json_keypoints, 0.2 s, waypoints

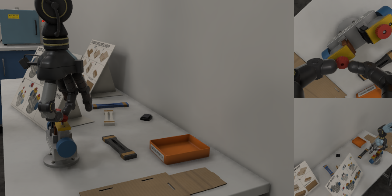R 710 -20 147, 2 6 -100, 29 95 6, 17, tips 0 -22 158, 30 107 171, 0 18 161, -30 95 176. Base. Camera 883 -764 399, 6 96 -26, 100 -6 2
{"arm": {"points": [708.1, -26.4, 267.2, 704.7, -37.6, 146.3, 715.6, -1.8, 148.5], "thumb": [0.0, -22.3, 158.2], "index": [30.3, 107.0, 170.9], "middle": [0.0, 18.5, 160.8], "ring": [-30.3, 95.5, 176.1]}, "base": [0.0, 0.0, 0.000]}

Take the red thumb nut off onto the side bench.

{"arm": {"points": [708.4, -27.8, 273.9, 706.8, -32.1, 153.5, 713.6, -10.2, 154.8], "thumb": [0.0, -8.8, 150.2], "index": [30.3, 106.9, 171.1], "middle": [0.0, -2.6, 148.2], "ring": [-30.3, 95.2, 176.3]}, "base": [-0.1, 0.0, 0.000]}
